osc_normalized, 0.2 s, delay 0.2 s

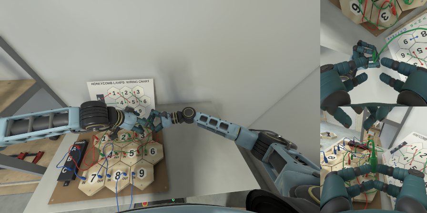R 454 34 185, 7 96 -28, 96 1 28, 5, tips 18 -10 107, 19 11 108, -19 5 107, -19 -5 107. L 420 56 258, 41 -47 -78, 73 69 -3, 24, tips 19 20 109, 19 -20 109, -19 -20 109, -19 20 109. Base. Head -5 48. Camera 132 -6 670, 67 -6 -74, -9 -100 0

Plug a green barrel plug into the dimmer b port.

[0.000, 0.000, 0.000, 0.000, 0.000, 0.000, 1.00, 0.000, 0.000, 0.000, 0.000, 0.000, 0.000, 0.000, 0.000, 0.000, 0.000, 0.000, 0.000, 0.030, -0.033, -0.102, 0.014, 0.001, 0.000, 0.58, 0.000, 0.000, 0.000, 0.000, 0.000, 0.000, 0.000, 0.000, 0.000, 0.000, 0.000, 0.000, 0.000, 0.000, 0.000, 0.000, 0.000]
